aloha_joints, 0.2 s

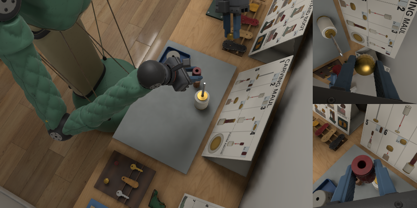R joints 14 22 -19 130 -137 82 -9, 656 -73 278, 49 59 -64, 78 -63 0, 31. L joints 46 44 -47 122 -115 68 124, 717 80 350, 37 -60 -71, 75 -25 61, 31. Torso joints 858. Camera 808 -526 1213, -23 29 -93, 89 45 -8
[0.800, 0.766, -0.813, 2.135, -2.010, 1.182, 2.167, 0.28, 0.252, 0.383, -0.340, 2.269, -2.391, 1.428, -0.151, 0.28, 0.858]

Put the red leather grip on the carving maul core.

[0.800, 0.767, -0.812, 2.137, -2.010, 1.182, 2.167, 0.00, 0.283, 0.374, -0.348, 2.210, -2.385, 1.406, -0.172, 0.00, 0.858]
